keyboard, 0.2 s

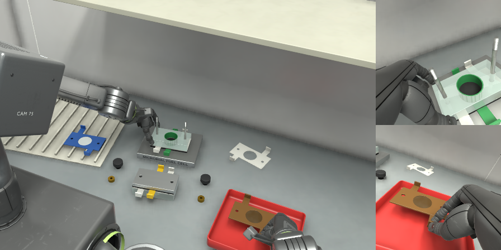R 195 713 518, -29 90 33, 52 -14 84, 0, tips 13 34 104, 14 45 106, 6 38 53, -9 36 47, -18 35 43. L -68 726 873, 37 93 -8, -21 0 -98, 36, tips 12 -6 104, 12 -71 105, 5 -38 52, -9 -36 47, -18 -35 42. Base. Camera 1575, 2 62 78, 100 -4 0

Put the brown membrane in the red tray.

R> d2 f6 i1 l1 L> d1 f2 x15 thumb 1 4 1 index 0 -3 1
